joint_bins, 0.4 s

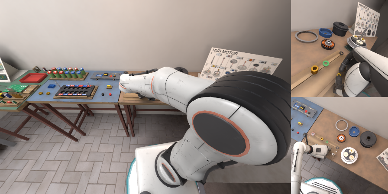R joints -27 -4 128 -66 73 113, 508 63 853, 24 6 -97, 23 -97 0, 5, tips 24 47 155, 25 86 157, 9 62 105, -14 57 94, -30 55 85. Torso joints 352. Base. Head -9 49. Camera 18 145 1415, 65 -10 -75, -15 -99 0

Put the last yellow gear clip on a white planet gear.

129 128 128 130 128 129 4 127 130 128 128 125 127 128 128 128 128 128 128 128 128 128 128 128 128 128 128 128
